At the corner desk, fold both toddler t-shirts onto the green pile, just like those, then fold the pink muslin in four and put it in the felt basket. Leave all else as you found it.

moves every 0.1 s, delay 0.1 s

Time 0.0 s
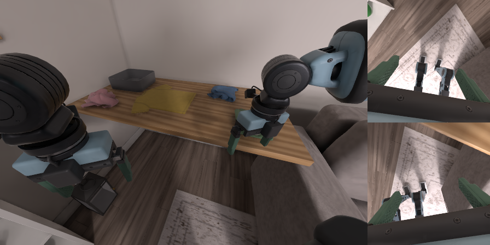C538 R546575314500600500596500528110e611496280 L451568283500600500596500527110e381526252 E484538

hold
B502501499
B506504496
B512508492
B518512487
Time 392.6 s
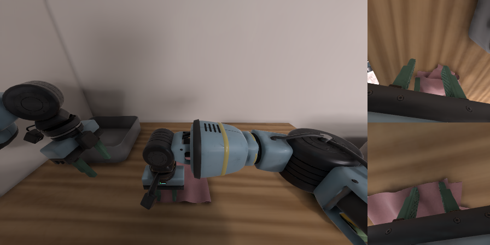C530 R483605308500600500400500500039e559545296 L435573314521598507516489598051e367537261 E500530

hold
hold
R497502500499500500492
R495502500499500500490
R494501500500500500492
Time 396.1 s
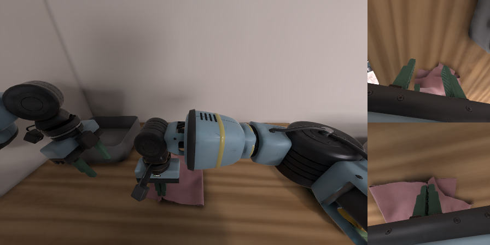C530 R480597308500600500400500501003e557540295 L435573314521598507516490598051e367537261 E500530

R514469501499513502500 L507501499
R515472501499513502500e516484498 L507502499499498501500
R516475501500512502500e518483497 L507502499
R517478500500512501500 L508502499499498501500
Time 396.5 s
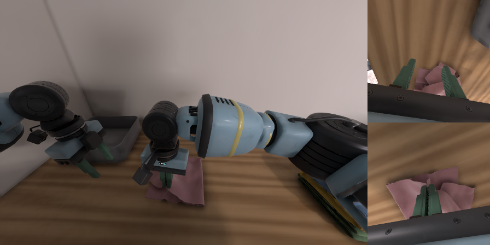C530 R486584308497600500402497520003e565533295 L438574314519598506513491599051e369536263 E500530

R517483500499513501500 L509503499
R518488501499513502500 L509504499499498500500
R520491502500514502500 L509503499499498501500
R521493501500515501500 L510503498
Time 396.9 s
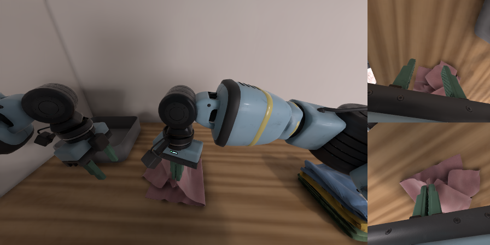C530 R493578308495600500407495536003e571532294 L441575313518598506511492599051e370536265 E500530

R522494501499515501500 L510503498500499501500
R523495501499515501500 L510504498499498501500
R525496501500515501500 L511505498499498501500
R526497501500515501500e525497491 L512505499499499501500
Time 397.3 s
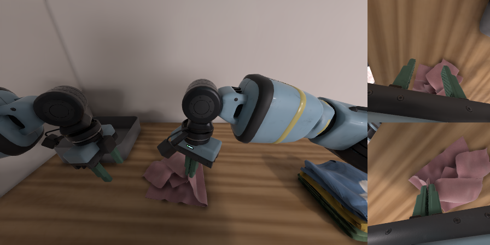C530 R502575309493600501417494556003e581531292 L445576313516599505509494599051e373536268 E500530

R526497501500515501500e525495490 L512505498499499502500
R526497501499515501500 L512506498499498502500
R525498501499515501500 L513507498
R523499501499515501500 L514508498499499501500
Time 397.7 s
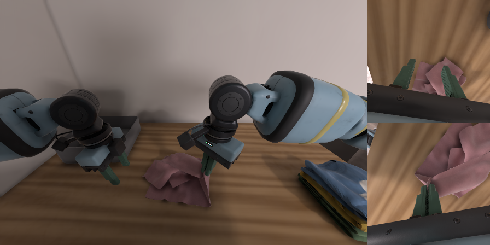C530 R515573309491600503434492575003e594530286 L451579312514599504506495600051e378536273 E500530

R522501501500515500500 L514508498499498502500
R522502501499516500500 L514508498499498502500
R521504500499516501500 L515508498499499501500e512497509
R520506500499516501500 L515508498499499501500
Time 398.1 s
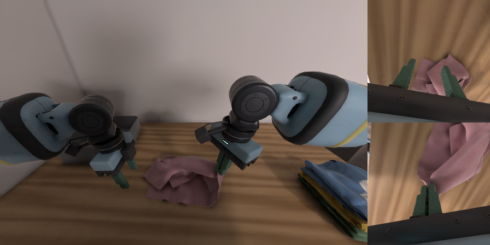C530 R524574310491600504451492587003e600530283 L456582311511599503504497600051e381537276 E500530

R520508501499516501500 L515509497499498501500
R520510501499516501500 L516510497499498501500
R519511500499516501500e517504488 L516510497499499501500
R519512500499516501500e516503488 L517510497499499502500
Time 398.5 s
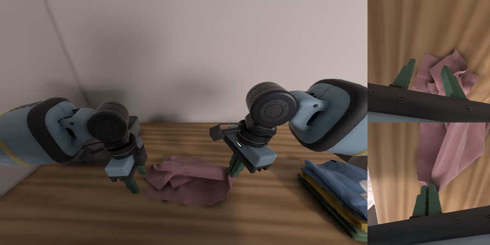C530 R532577310490599505474493596003e608533279 L463586310510600501502499600051e387537280 E500530

R518513501499516501500 L518511498
R517514501498515501500 L517511498499499501500
R510509500499509501500 L510506498
L503502499500499500500
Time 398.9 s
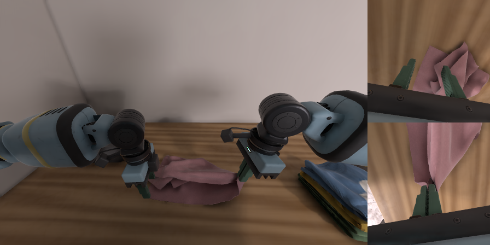C530 R540583310490599505497495600003e615535274 L471591309507600500500500600051e394538284 E500530

hold
hold
hold
hold
hold
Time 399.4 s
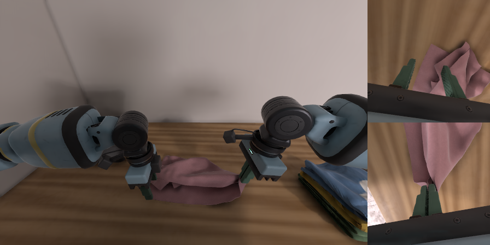C530 R541584310490599505500495600003e615536273 L471591309507600500499500600051e394538285 E500530

L495508501500504502497
L489515502500507503500
L488517503500508503500
L490515502501507503500
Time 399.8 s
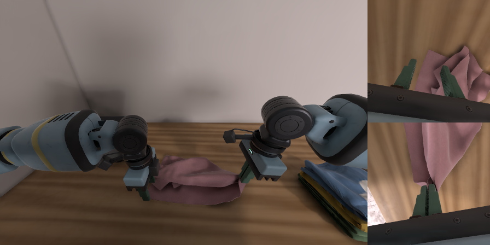C530 R541584310490599505500495600003e615536273 L468595309504600499506500600048e394540285 E500530

L493513501501507503500
L496511500500507503500
L498509501500505502500
L500508500
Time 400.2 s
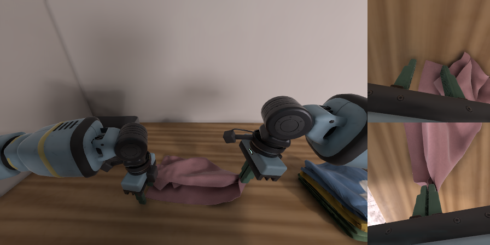C530 R541583310490599505500495600003e615536273 L466601310500600500516500599048e393542284 E500530

L500506500
L500504500
hold
hold
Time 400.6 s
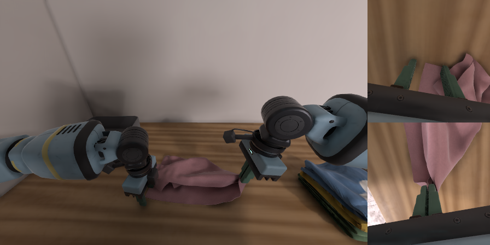C530 R541583310490599505500495600003e615536273 L466603310500600500517500599048e393544285 E500530

hold
L500502500
L500503500
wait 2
L500503502499500500492
L500503504499500500486
L501503504
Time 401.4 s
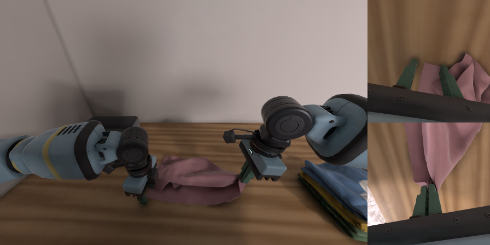C530 R541584310490599505500495600003e615536274 L466603311501600500517499599037e393544285 E500530

L501502503500500501493
L501502504
L501502504499500500490
L501502504499500500490
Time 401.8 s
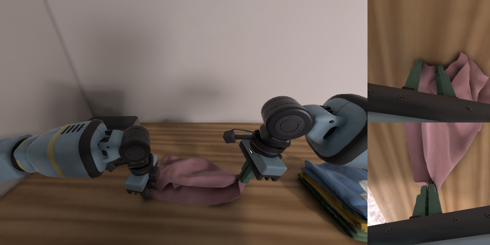C530 R541584310490599505500495600003e615536274 L467603313500600500517500599017e394544285 E500530

L501502503499500500495
L501502503
L500502502500500500496e502498501
L500502502e502498501
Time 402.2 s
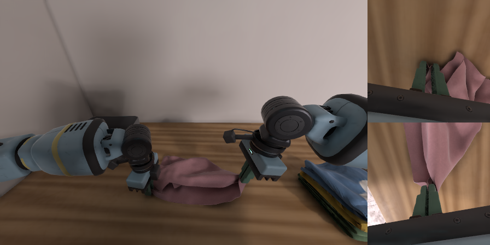C530 R541583310490599505500495600003e615536274 L467603314500600500517500599006e395544286 E500530

L500502501e502500501
Le502501501
hold
L500502501500500501495
hold
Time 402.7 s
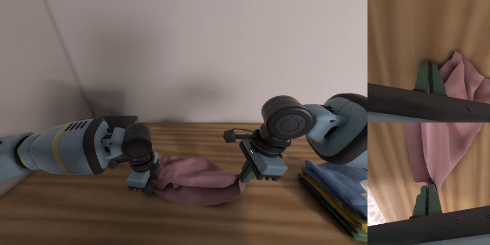C530 R541583310490599505500495600003e615536274 L467603314500600500517500599005e395543286 E500530

L500503501500500500500
hold
hold
hold
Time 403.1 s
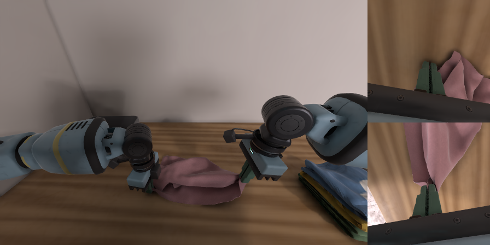C530 R541583310490599505500495600003e615536274 L467603314500600500517500599003e396543286 E500530

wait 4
L500497500
L500492500
L500488500
L500488500
L500488500
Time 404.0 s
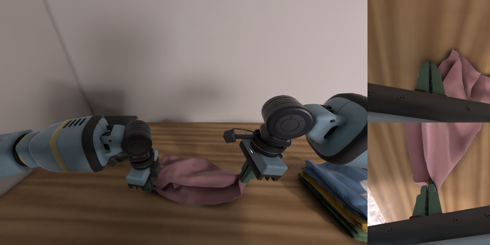C530 R541583310490599505500495600003e615536273 L467600314500600500517500599003e395542286 E500530

L500488501
L500492500
hold
hold
